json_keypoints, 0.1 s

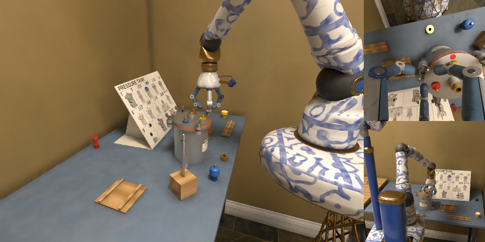R 434 -111 184, -1 1 -100, 67 74 0, 41, tips 0 -29 133, 25 14 132, -25 14 132. Base. Camera 276 649 453, 30 -87 -38, -94 -33 0
{"arm": {"points": [435.2, -112.0, 303.8, 414.0, -133.2, 183.7, 454.8, -88.1, 184.0], "thumb": [0.0, -28.5, 132.7], "index": [24.8, 14.1, 132.4], "middle": [-24.6, 13.9, 132.2]}, "base": [0.0, 0.0, 0.000]}

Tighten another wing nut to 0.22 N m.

{"arm": {"points": [433.8, -111.9, 295.6, 412.8, -132.9, 175.5, 453.3, -88.2, 175.7], "thumb": [0.0, -28.1, 132.8], "index": [25.3, 14.4, 132.4], "middle": [-24.0, 14.0, 132.3]}}
